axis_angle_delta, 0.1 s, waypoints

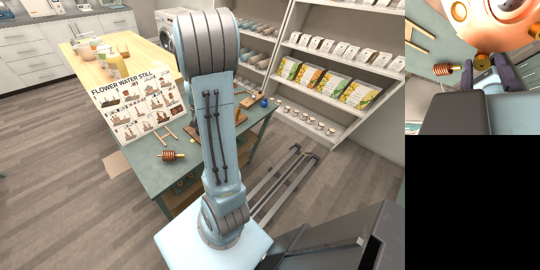R 409 -184 138, 0 0 -100, -61 -79 0, 37. Base. Camera 0 134 643, 51 -43 -75, -65 -76 0

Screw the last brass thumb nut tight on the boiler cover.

position: -1.1 0.3 0.0; rotation: 0.00 0.00 1.00 37.8
